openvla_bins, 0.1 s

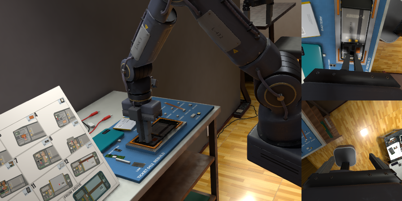R 403 -286 1313, 10 92 39, 82 -30 49, 110. L -17 112 1060, 10 92 39, 84 13 -53, 12. Base. Camera 557, -10 -91 -39

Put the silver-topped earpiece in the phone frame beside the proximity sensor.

128 128 128 128 128 128 255 128 127 128 128 128 128 35 128 128 128
